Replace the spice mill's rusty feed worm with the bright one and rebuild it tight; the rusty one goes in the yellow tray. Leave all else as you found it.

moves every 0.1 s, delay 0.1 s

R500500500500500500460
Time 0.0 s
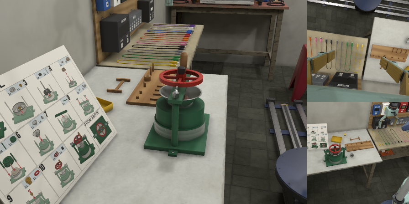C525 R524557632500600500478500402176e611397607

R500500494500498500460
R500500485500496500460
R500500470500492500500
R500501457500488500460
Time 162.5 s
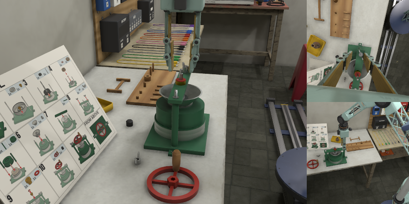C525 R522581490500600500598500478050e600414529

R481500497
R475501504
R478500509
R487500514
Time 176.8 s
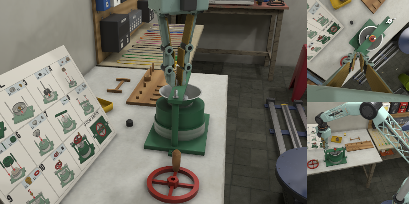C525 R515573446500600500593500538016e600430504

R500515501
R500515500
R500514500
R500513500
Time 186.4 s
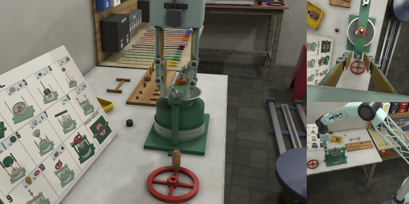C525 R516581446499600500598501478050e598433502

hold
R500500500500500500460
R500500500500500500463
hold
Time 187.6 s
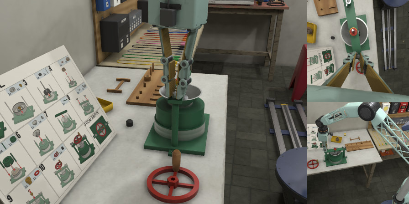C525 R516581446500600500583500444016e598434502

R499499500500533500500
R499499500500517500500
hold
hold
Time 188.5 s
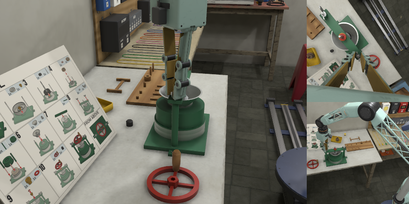C525 R515581446500600500551500414038e598434503

hold
R500498500
R500490500
R500481500
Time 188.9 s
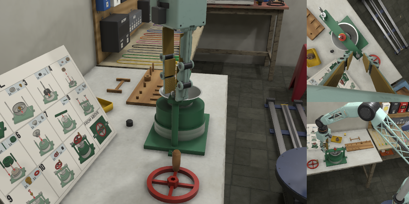C525 R515581446500600500551500414044e598434503

R500472500
R500471499500500500500
R500478495500499500500
R499489488500496500540
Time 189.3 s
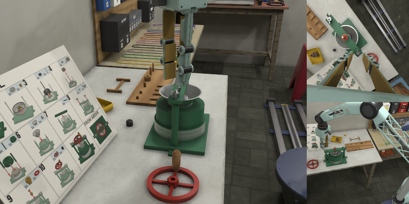C525 R515570446500600500551500414044e600429504

R498503478500490500540
R498509470500486500540
R498514469500485500540
R498517472500487500540
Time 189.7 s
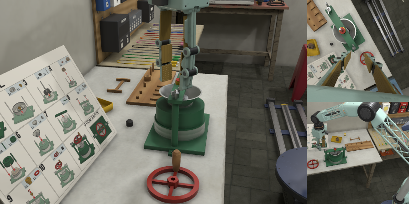C525 R515571435500600500565500424074e600435498

R498520476500487500540
R498522478499486500540
R498529477499484501540
R498536475499482501529
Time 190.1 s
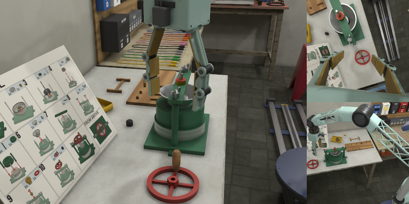C525 R513580425501600501580500439132e597446491

R498541472499481501500
R497541472499481501500
R498540473498481501500
R499537476498483501500
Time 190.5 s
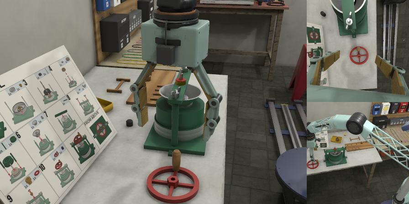C525 R513595415501600501592500460146e594459484

R498528482498487501500
R498518488499492501500
R499509494499496501500
R500504496499498501500
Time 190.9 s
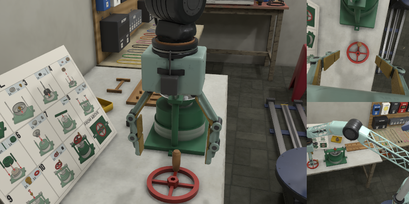C525 R512606408501600501597499477146e592472478

hold
hold
R500500500
hold
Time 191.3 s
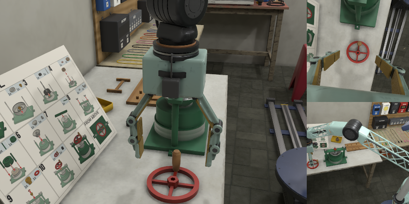C525 R512606408500600500598500478146e593472478

R500502500
R500510500
R500520500
R500531500
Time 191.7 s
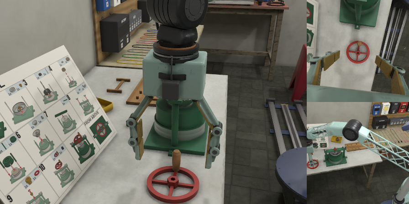C525 R512610408500600500598500478146e592474477

R500534500
R500529500
R500520500
R500510500
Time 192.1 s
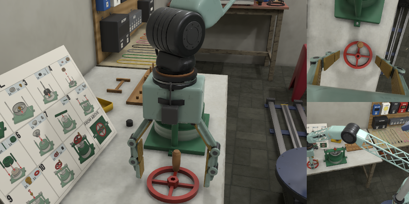C525 R512622408500600501598500478146e590482476

R500505500
hold
hold
hold
R500500500500500500464
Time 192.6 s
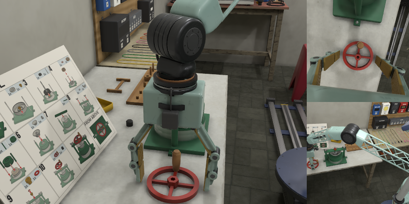C525 R512623408500600500598500478146e590482476

hold
hold
hold
hold
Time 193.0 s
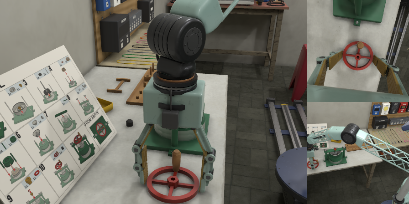C525 R512623408500600500597500478124e590482476

hold
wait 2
R500492500
R500482500
R500472500
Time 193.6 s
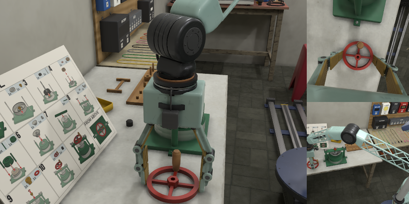C525 R512623408500600500597500478123e590482476

R500467500
R500465500
R500463501
R501458507
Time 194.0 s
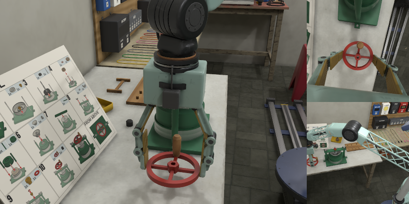C525 R512608408500600500597500478123e593471478

R502454515
R503449521
R503450524
R503453528501500499500
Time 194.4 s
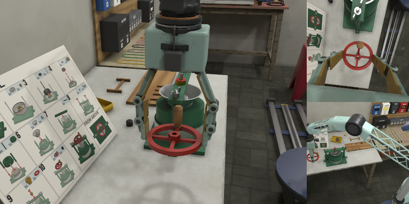C525 R513592413499600499598501478123e596458483

R504456533
R505464540
R506473546
R506482551
